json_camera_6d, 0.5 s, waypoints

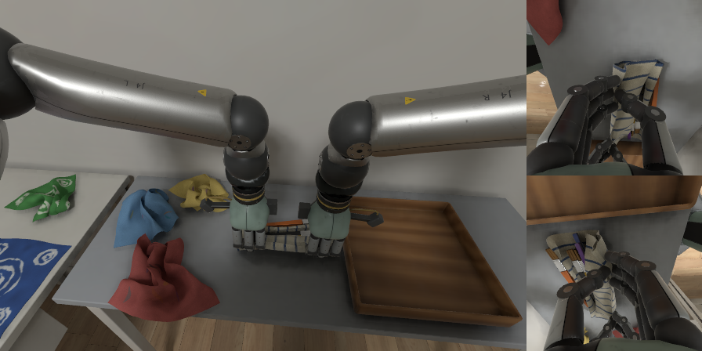R 122 158 559, -2 75 66, -10 65 -75, 0, tips 0 -14 144, 23 -4 145, 0 2 148, -23 -2 145. L -25 146 576, 1 76 65, 10 -65 75, 0, tips 0 10 145, 23 0 145, 0 -7 148, -23 1 145. Base. Camera 550, 0 -76 -66
{"right": {"position": [0.122, 0.158, 0.559], "rotation": [0.995, 0.076, -0.062, -0.096, 0.654, -0.751], "gripper": 0.000, "thumb": [0.000, -0.014, 0.144], "index": [0.023, -0.004, 0.145], "middle": [0.000, 0.002, 0.148], "ring": [-0.023, -0.002, 0.145]}, "left": {"position": [-0.025, 0.146, 0.576], "rotation": [-0.995, -0.057, 0.082, 0.099, -0.651, 0.753], "gripper": 0.000, "thumb": [0.000, 0.010, 0.145], "index": [0.023, 0.000, 0.145], "middle": [0.000, -0.007, 0.148], "ring": [-0.023, 0.001, 0.145]}, "base": [0.000, 0.000, 0.000]}

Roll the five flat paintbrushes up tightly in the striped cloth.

{"right": {"position": [0.121, 0.176, 0.557], "rotation": [0.995, 0.075, -0.064, -0.097, 0.653, -0.751], "gripper": 0.000, "thumb": [0.000, -0.009, 0.142], "index": [0.023, -0.004, 0.145], "middle": [0.000, -0.005, 0.145], "ring": [-0.023, -0.002, 0.145]}, "left": {"position": [-0.026, 0.166, 0.572], "rotation": [-0.995, -0.062, 0.077, 0.099, -0.647, 0.756], "gripper": 0.000, "thumb": [0.000, 0.001, 0.141], "index": [0.023, 0.000, 0.145], "middle": [0.000, 0.002, 0.145], "ring": [-0.023, 0.001, 0.145]}, "base": [0.000, 0.000, 0.000]}
